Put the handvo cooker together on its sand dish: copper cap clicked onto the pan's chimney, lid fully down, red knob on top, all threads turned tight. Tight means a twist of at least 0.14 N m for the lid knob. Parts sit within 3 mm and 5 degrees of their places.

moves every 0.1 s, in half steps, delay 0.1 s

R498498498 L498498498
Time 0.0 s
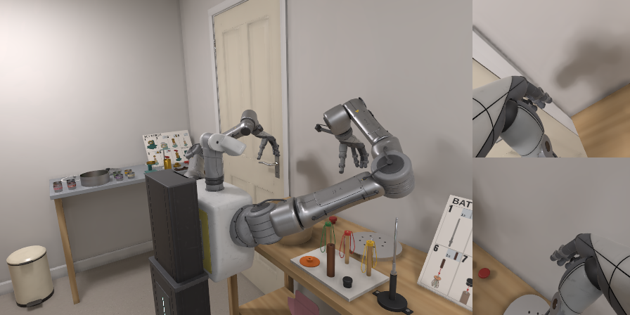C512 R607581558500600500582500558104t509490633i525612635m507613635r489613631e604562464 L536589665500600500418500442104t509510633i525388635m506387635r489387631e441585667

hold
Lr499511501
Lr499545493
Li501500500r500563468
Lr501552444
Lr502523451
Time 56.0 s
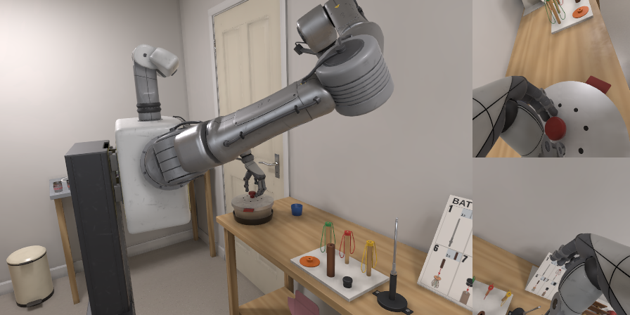C512 R575515477500600500594500535104t509490633i525612635m507613635r489613631e549495387 L511624623478597510412476542042t514478634i526420635m507419636r489456572e418541628

L500498502502398498500
L498498502502398498500
L498498502502398498500
L496498501502400498500
L494498501504400501500e524536500
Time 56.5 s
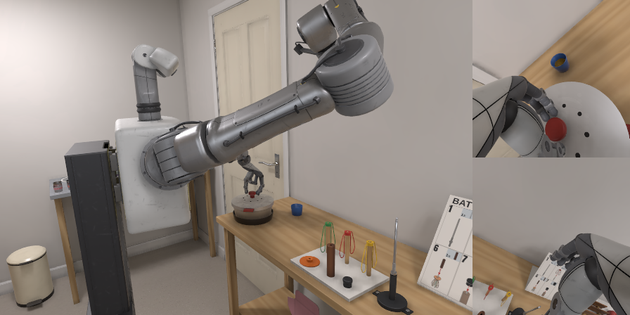C512 R575515477500600500594500535104t509490633i525612635m507613635r489613631e549495387 L512624623479597487416476451042t514478634i526420635m507419636r489456572e414545627

L496496501504398501500
L496496499502398500500
L494498497502400500500
L492498497502400502500e554542494
L492496497502400502500e556538492
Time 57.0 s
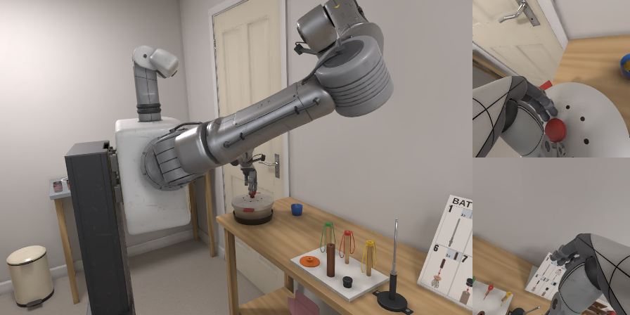C512 R575515477500600500594500535104t509490633i525612635m507613635r489613631e549496387 L511624624499597476493476403043t514478634i526420635m507419636r489456572e421555627

L492496497502400502500e554538490
L495496495502428502500
L497498495502470502500
L498498498
hold
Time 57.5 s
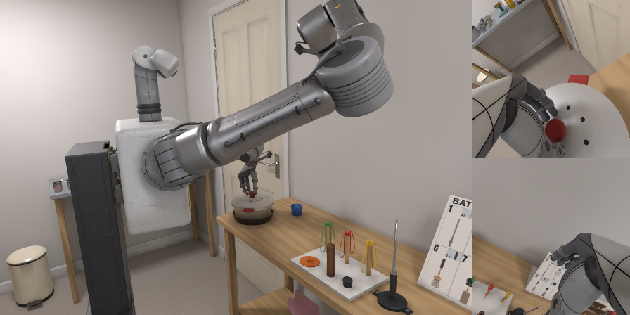C512 R575515477500600500594500535104t509490633i525612635m507613635r489613631e549496387 L511624623514597481558477422043t514478634i526420635m507419636r489456572e430562625

Lm500502499
L498498498500500500500t501496500i500504500m500505499
L501498496500498500500i500505500m500506500
Lt501496500i500505500
Lt501497500i500505500m500505500
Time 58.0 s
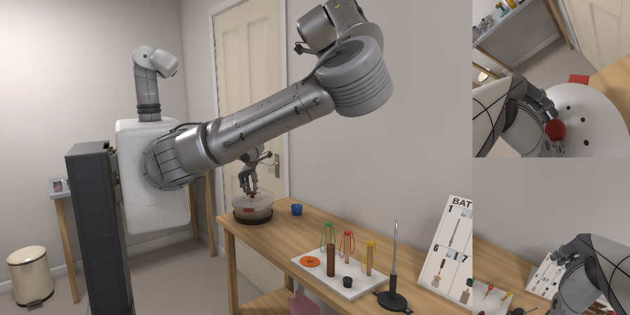C512 R575515477500600500594500535104t509490633i525612635m507613635r489613631e549496387 L511624623514597481558477422036t514476634i526423635m507424635r489456572e431562625

Lt501497500i500504500
Lt500499500i500501500m500501500
L500498500500530500500t501489498i499504499m500505498r500500498
L502500500500572500500t502479494i499509497m500510496r500500497
L502500498500596500500t502475492i498511496m499512495r500500497
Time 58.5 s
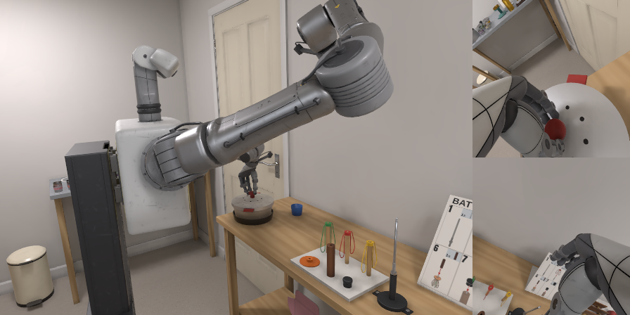C512 R575515477500600500594500535104t509490633i525612635m507613635r489613631e549496387 L511624624512597480551477417030t515474634i526427635m507427636r489456571e430561625

L502500498500602500500t502475492i498512496m499513495r500500497
L502500498500604500500t502477493i498512497r500500497e456458507
L503500496500604500500t502477493r500500497
L503500496498604500500t501477493m500512496r500499497
L501500494498604498500t501479494i499511498m500511497r500499497
